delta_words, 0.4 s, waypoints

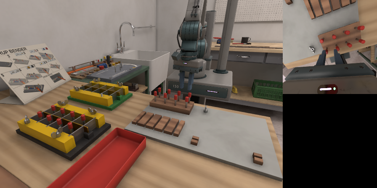R 186 255 655, 0 100 1, -75 0 66, 27. Base. Camera 371, -1 40 92, 100 3 0

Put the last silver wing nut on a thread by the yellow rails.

R right 62 down 13 near 36 ccw 21 B500500500
